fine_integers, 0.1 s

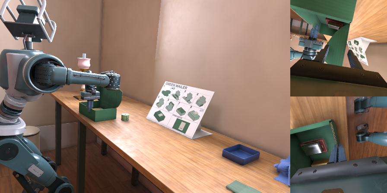R 381 -9 841, 0 0 -100, -100 0 0, 3. L 521 136 938, -1 -91 -43, 100 -1 -1, 60. Base. Camera -254 -1270 1226, 64 74 -19, 76 -64 8
38077,-904,84129,-22245,22160,-4,266,52144,13612,93771,15312,15236,-9793,6026,0,0,0

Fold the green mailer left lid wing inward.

38037,-796,84109,-22334,22061,20,39,52243,13554,93780,15271,15252,-9781,6010,-1,-8,1
